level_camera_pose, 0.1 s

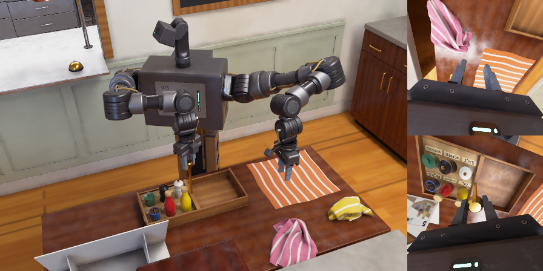R -106 1058 1316, -1 100 0, 67 0 74, 32. L 257 1030 1207, 0 100 0, -32 0 95, 40. Base. Camera 1272, -3 57 82, 100 4 0
R474764579499600500567500574032 L564758552500600500468500595040 B500500500

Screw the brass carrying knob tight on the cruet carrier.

R474764579499600500567500575050
